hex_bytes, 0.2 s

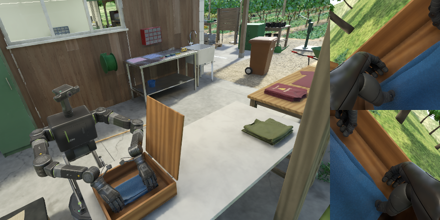R -340 934 700, 11 99 -7, 84 -13 -53, 45, tips 15 17 124, 21 77 125, 4 77 125, -13 77 122, -27 79 109. L -188 935 816, 7 99 -10, -53 12 84, 45, tips 15 -16 124, 21 -76 126, 4 -77 125, -13 -77 122, -28 -79 109. Base. Camera 982, -4 47 88, 100 9 0

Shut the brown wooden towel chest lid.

7DF8958017708017FE8888008008008008008008008008008008008008008008007FA77680B89C80C7FE873800800800800800800800800800800800800800800800800800800
